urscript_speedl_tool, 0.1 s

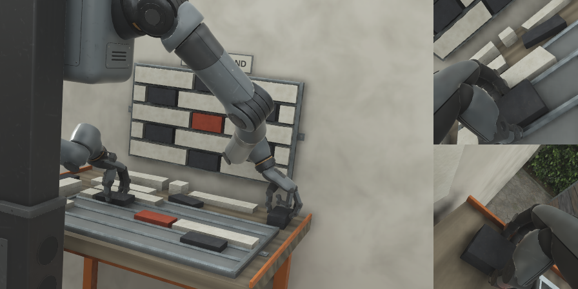R 240 463 1432, 0 100 0, 94 0 -35, 52, tips 17 12 124, 27 80 125, 6 80 125, -13 40 66. L -260 461 1439, 8 99 7, -42 10 -90, 50, tips 17 -12 124, 26 -79 125, 6 -79 125, -14 -43 56. Base. Camera 489, 2 19 98, 100 -10 0

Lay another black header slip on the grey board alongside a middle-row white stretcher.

speedl(in_tool([0.000, 0.000, 0.000, 0.00, 0.00, 0.00]), a=5) # right
rq_move(158) # right
set_thumb([-0.002, 0.016, 0.000]) # right
set_index([0.000, 0.000, 0.000]) # right
set_middle([0.000, 0.000, 0.000]) # right
set_ring([0.000, 0.000, 0.000]) # right
speedl(in_tool([-0.002, -0.007, -0.063, 0.00, 0.00, 0.00]), a=5) # left
rq_move(118) # left
set_thumb([0.000, 0.000, 0.000]) # left
set_index([0.000, 0.000, 0.000]) # left
set_middle([0.000, 0.000, 0.000]) # left
set_ring([0.000, 0.000, 0.000]) # left
set_base([0.000, 0.000, 0.00])
